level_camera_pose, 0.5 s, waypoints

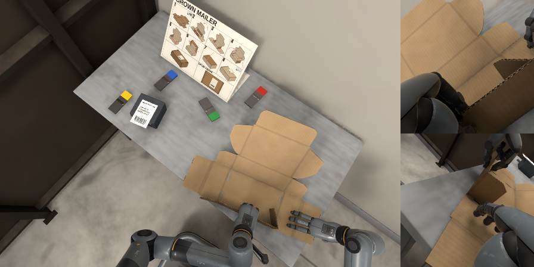R 447 1011 -73, 5 100 -2, -92 5 40, 96, tips 17 -37 107, 32 131 106, 6 131 107, -21 131 104. L 194 976 -12, 3 100 8, -40 8 -91, 0, tips 17 -37 121, 24 -50 123, 6 -50 124, -14 -42 57. Base. Camera 1827, 1 95 31, 100 -1 0
R612753232505600498408505540096t500500500i500500500m500500500r500500500 L549744247503600508460508409000t500500500i500500500m500500500r500500500 B500500500

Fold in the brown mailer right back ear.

R630752238504600497418505558096t501500500i500499500 L549746248502600507460507408000t506469485i499517491m500520487r500501500
